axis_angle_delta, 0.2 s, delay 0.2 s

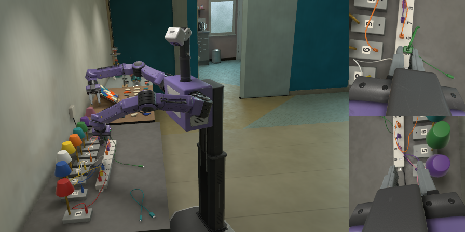R 527 -466 1117, 6 64 -77, 99 -15 -5, 40. L 536 -100 1004, -19 -61 -77, -94 35 -5, 16. Base. Camera 716 1592 1757, -32 -88 -36, -93 36 -4

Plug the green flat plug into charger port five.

right position: 0.0 0.0 0.0; rotation: 0.80 0.25 0.54 0.1
left position: 1.2 -1.5 -10.3; rotation: -0.15 0.63 0.76 4.7; gripper: 0.0
base: 0.0 0.0 0.0
